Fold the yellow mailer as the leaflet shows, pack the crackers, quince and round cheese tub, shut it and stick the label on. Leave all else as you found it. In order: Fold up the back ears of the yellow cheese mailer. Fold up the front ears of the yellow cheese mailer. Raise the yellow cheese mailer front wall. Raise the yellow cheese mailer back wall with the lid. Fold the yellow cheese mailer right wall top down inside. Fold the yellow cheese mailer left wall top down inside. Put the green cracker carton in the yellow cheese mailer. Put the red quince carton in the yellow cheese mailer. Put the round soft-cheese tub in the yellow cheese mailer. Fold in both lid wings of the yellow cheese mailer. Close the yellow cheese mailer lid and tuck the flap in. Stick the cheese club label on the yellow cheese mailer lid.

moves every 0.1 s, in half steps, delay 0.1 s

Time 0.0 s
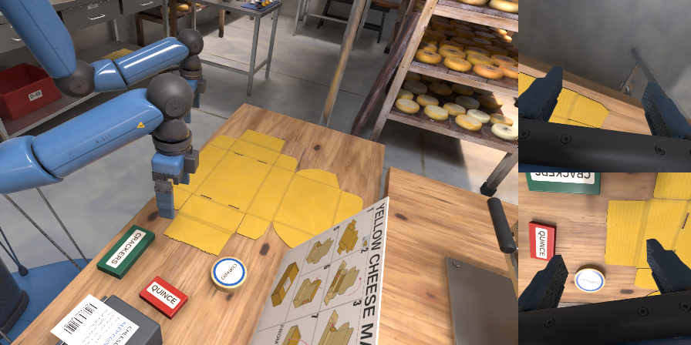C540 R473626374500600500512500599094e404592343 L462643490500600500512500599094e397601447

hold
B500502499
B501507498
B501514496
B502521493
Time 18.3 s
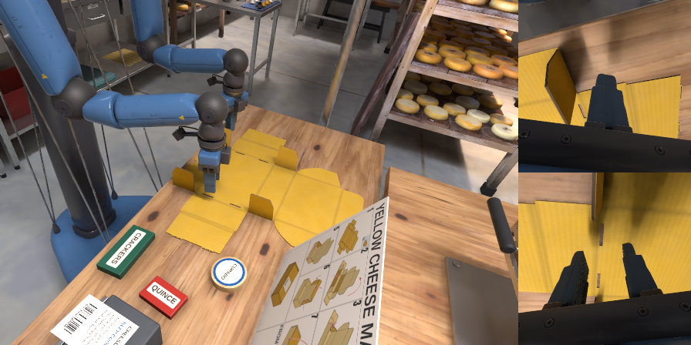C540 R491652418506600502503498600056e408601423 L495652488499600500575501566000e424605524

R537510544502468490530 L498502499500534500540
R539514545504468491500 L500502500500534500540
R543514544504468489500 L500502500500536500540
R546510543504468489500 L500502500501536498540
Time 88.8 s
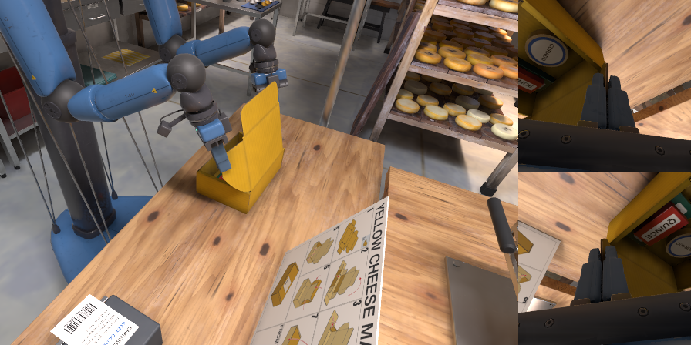C540 R496624402539592494471519594006e401603421 L528624469530592474590481538006e442602515

R496506522508536490500 L480506490487466499500
R496506522508534490500 L481506488487466499500
R499506521508534490500 L481506488487466501500
R500506522510534491500 L482508487487466501500
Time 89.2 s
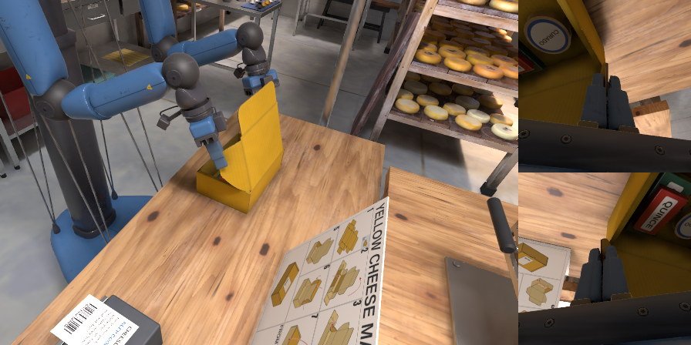C540 R495626406544589487503514599006e396604423 L523626467538589476574487566006e436603517

R503506520510534491500 L484508485487468499500
R503506520510536491500 L485506484487468499500
R505504521508536490500 L485506484485466501500
R506504519508534490500 L485506484485468501500
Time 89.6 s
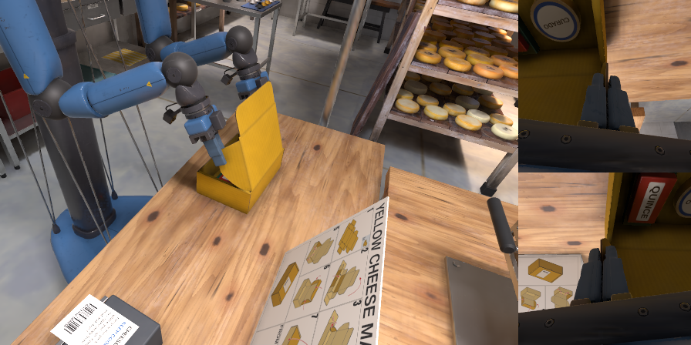C540 R495627410545587482527506596006e393604424 L521627465543587478556494583006e432604518

R504506517509532488500 L487508484486470497500
R497514514499520480500 L486516492484482485500
R488522510489506472500 L482526502484496475500
R484526509484500468500 L480530507484500468500
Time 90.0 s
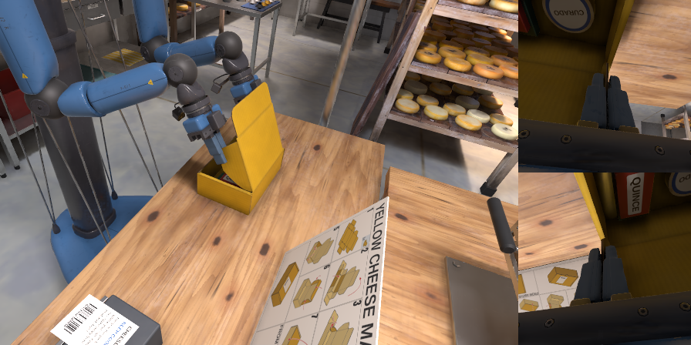C540 R495630413553581474545499589006e384605425 L518629462554581476540501592006e423605524

R484528509484500468500 L482532508486500469500
R487528506484500468500 L487532506486500469500
R492524503487498474500 L492530503487502472500
R497514503493498485500 L495520502493502485500
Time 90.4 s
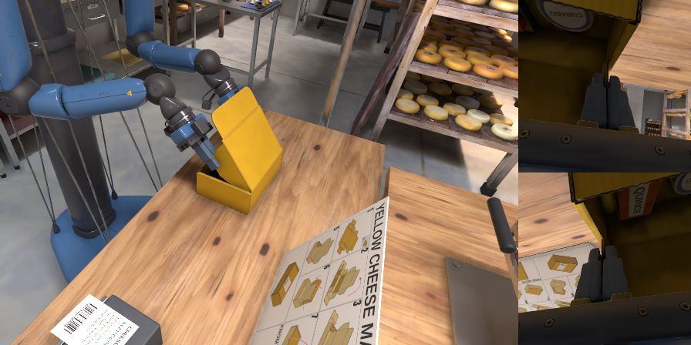C540 R491636415572561466544498590006e370604423 L514636464572561467540502592006e411604534

R499504502498500495500
hold
hold
L500504500500500500512
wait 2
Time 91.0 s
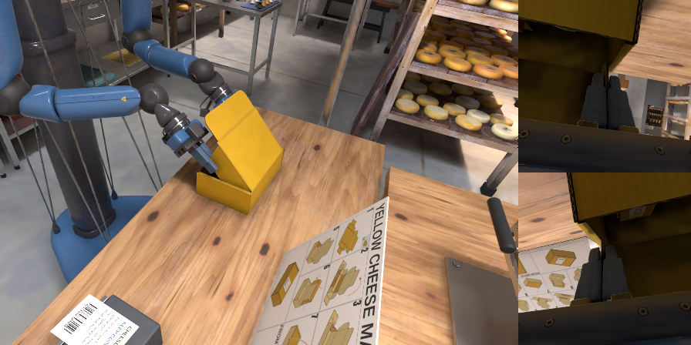C540 R491637415573559466544498590006e369604422 L514637464574559466540502592006e410603535

hold
R500500500
hold
L495498502
L472494513
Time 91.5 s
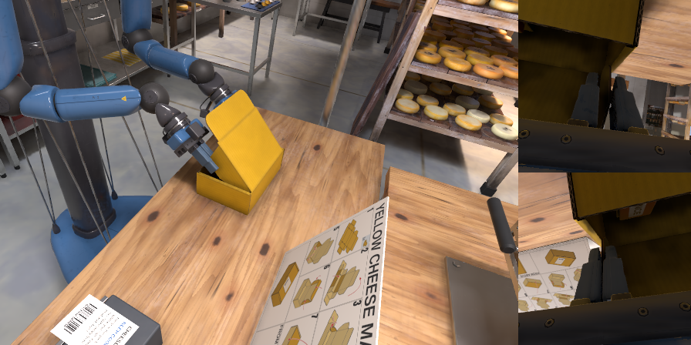C540 R491637415573559466544498590006e369604422 L514637464574559466540502592018e409603535

L450488526
L454484525
L471484521503502499500
L478476513507508498500
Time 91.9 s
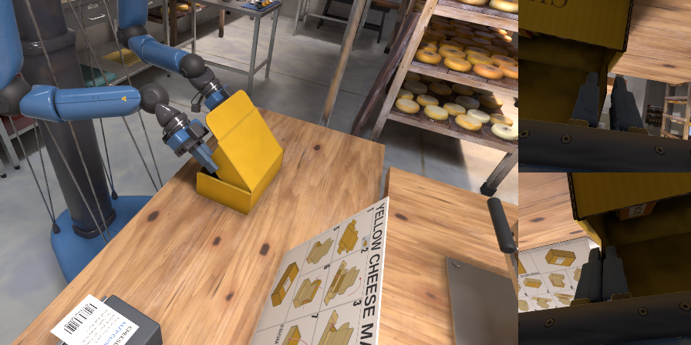C540 R491637415573559466544498590006e369604422 L505634469574559466540502591018e402601543

L476468506510514497540
L467462496515520495540
L459460489520526493540
L461460485522528493540
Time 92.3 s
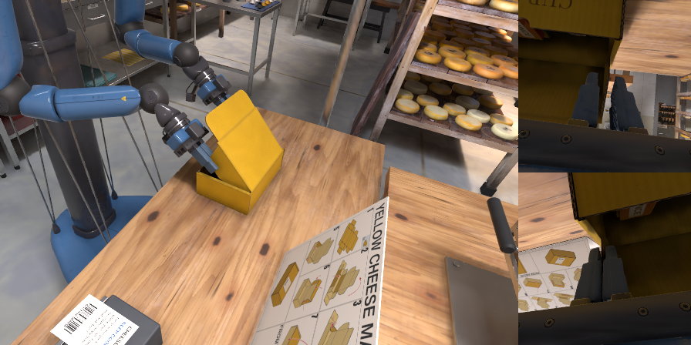C540 R491637415573559466544498590006e369604422 L498627469571560463551492585024e400599547

L462462481522528493540
L465462478522528493540
L470462478522526493534
L476458478522526493500
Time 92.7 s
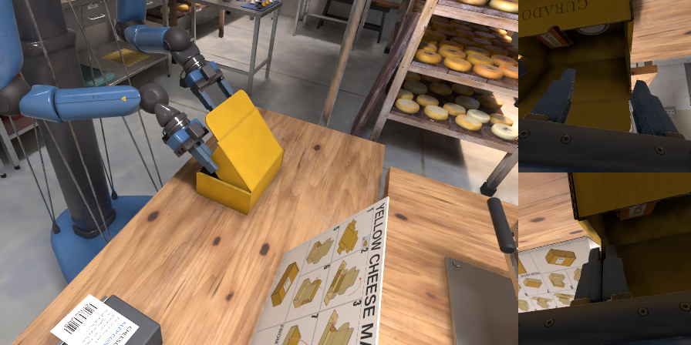C540 R491637415573559466544498590006e369604422 L490618465566563459567475570081e402599549

L483456478523526496500
L491452479523526496500
L500452478525526497500
L509454478525526497500
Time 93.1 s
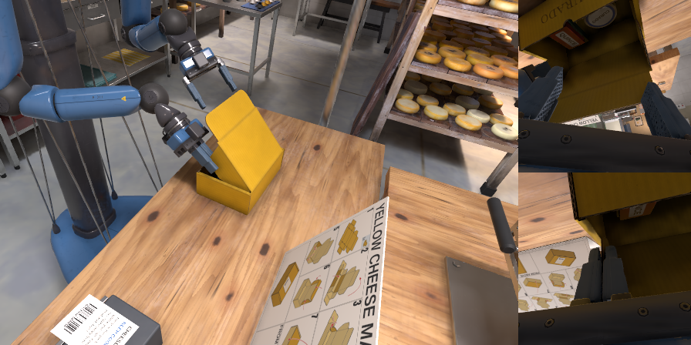C540 R491637415573559466544498590006e369604422 L487607460559569458579460546094e410602541

L517456477525524497500
L524462477523526496500
L528466476523526496500
L531472473523526496500
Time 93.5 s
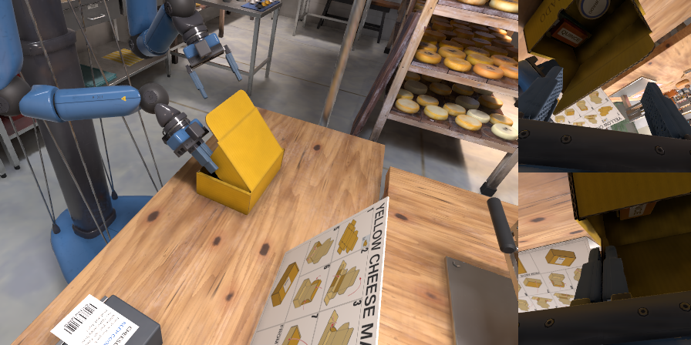C540 R491637415573559466544498590006e369604422 L491599455554574460584452524094e421605525

L534478472521526495500
L534482472522528493500
L534486472522528493500
L536492473520526493500
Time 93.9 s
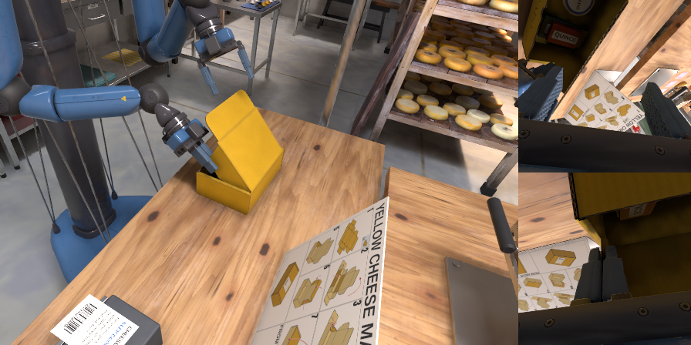C540 R491637415573559466544498590006e369604422 L498594449548579463585447497094e433603513

L534496472520526493500
L531500473519526494500
L526508476517524494500
L515518484510518495500
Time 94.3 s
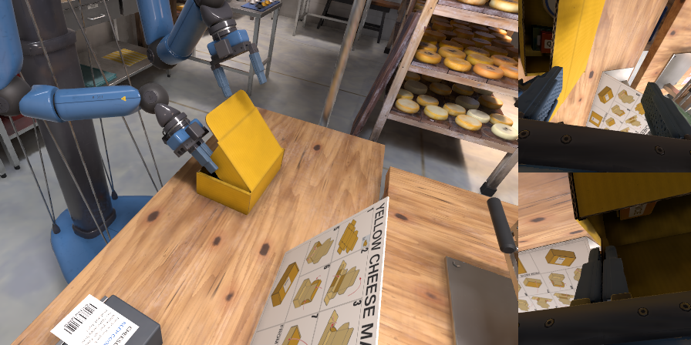C540 R491637415573559466544498590006e369604422 L506594443545582465579445473094e440600505

L502524494505510498500
L490526505503504499500
L484522509
L487512506
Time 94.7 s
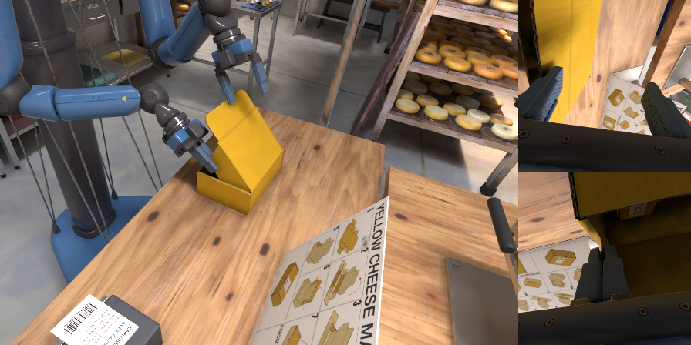C540 R491637415573559466544498590006e369604422 L505600442544583466576445465093e437601508

L495504502
hold
hold
R502498501499500502512
hold
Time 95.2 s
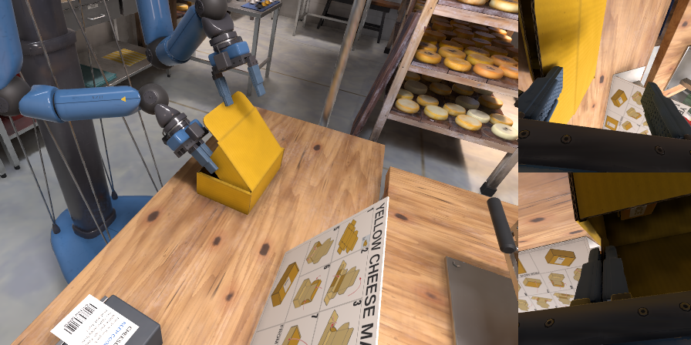C540 R491637415573559466544498590006e369604422 L505600443544583466576445465093e437602508

hold
L500500500500500500500
R484498509
R456492520
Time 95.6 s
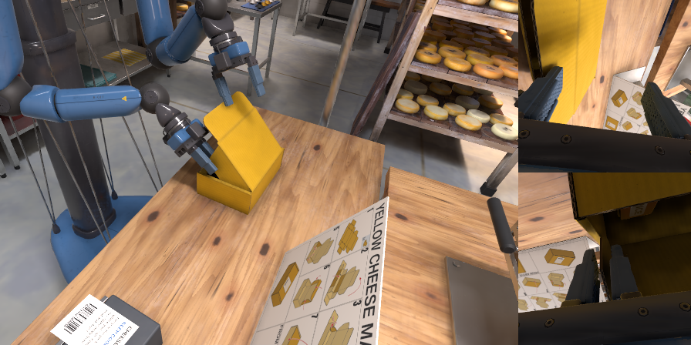C540 R491637415573559465544498590018e368603422 L505600443544583466576445465094e437602508

R447490521
R457492512503500499500
R473502509509496504482
R487512517519488507500
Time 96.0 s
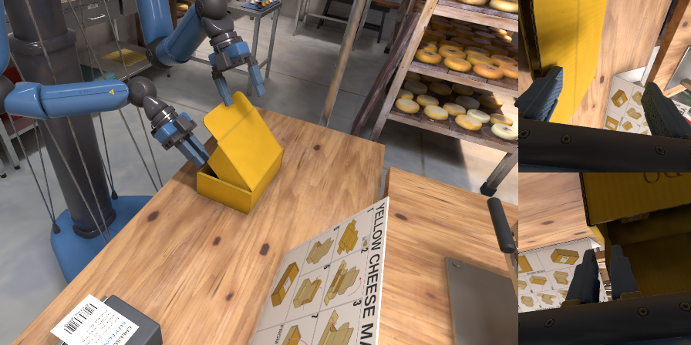C540 R481635419573560467543497590018e360602419 L505600443544583466576445465093e437602508

R495516524526484510500
R500514528531484509500
R504510523530486511500
R504504512531490514500
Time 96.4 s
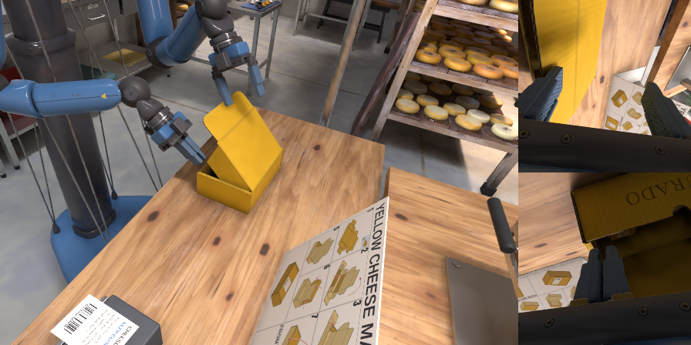C540 R480639424570571491533480592000e360602422 L505600443544583466576445465094e437602508

R502500501531490514500
R499500491531490514500
R497498484532488512500
R497498480533486510500
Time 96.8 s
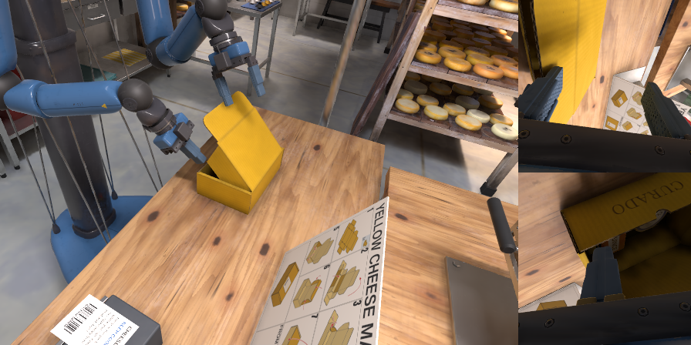C540 R480639423563577511530464588000e366603427 L505600443544583466576445465094e437602508

R497500480531486509500
R499502480531484509500
R499502480531484508500
R499502480532484506500
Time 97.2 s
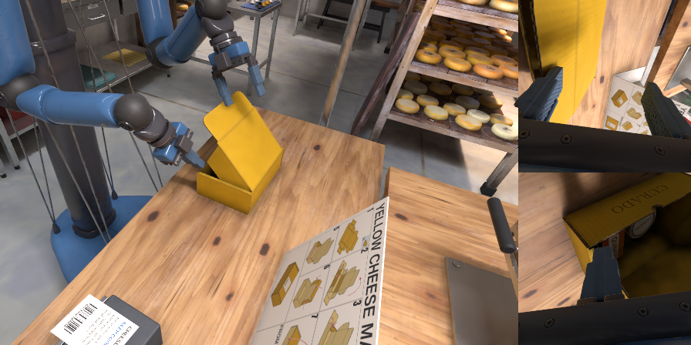C540 R480639418554576536523445580000e376604428 L505600443544583466576445465094e437602508

R500500478531484503500
R498496478532484501500
R498496482530486501500
R504496491528486500500
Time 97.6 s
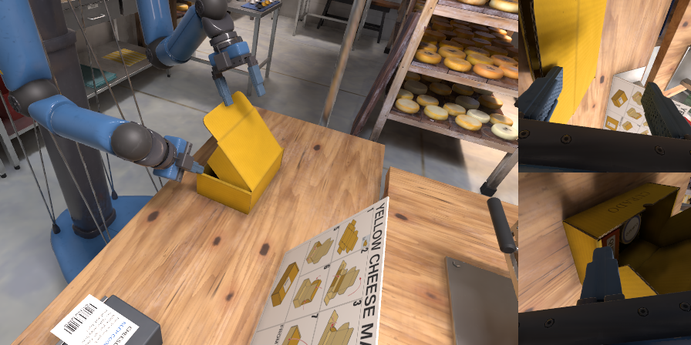C540 R480639413546563562515426565000e387604422 L505600443544583466576446465094e437602508

R511500506522490500500
R515508527511496500500
R515516534
R509524521
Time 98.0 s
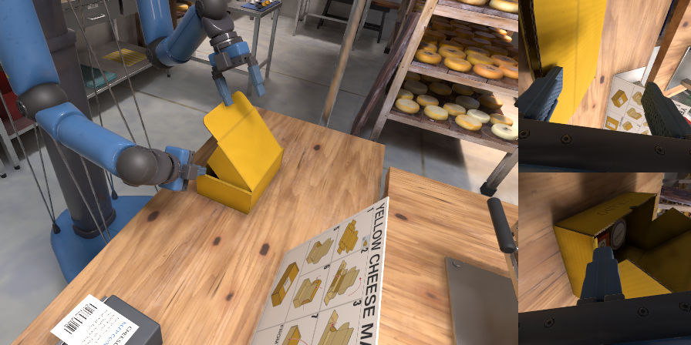C540 R482640417543556571511419558000e390604420 L505600443544583466576446465094e437602508

R503522508 L495506502503500499500
R499512502 L486518508506498500500
L482526508508496501500
L484530509508494501500
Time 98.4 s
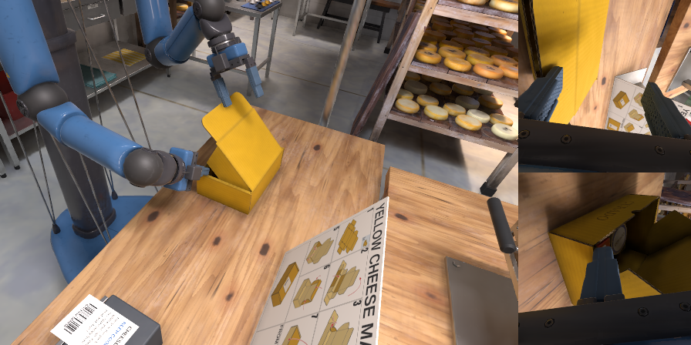C540 R483642418543556571511419557000e390604420 L503603444544584469576446464093e435602510

L486532508510494502500
L492532505514494503500
L497536503512494507500
L502542501509498510500
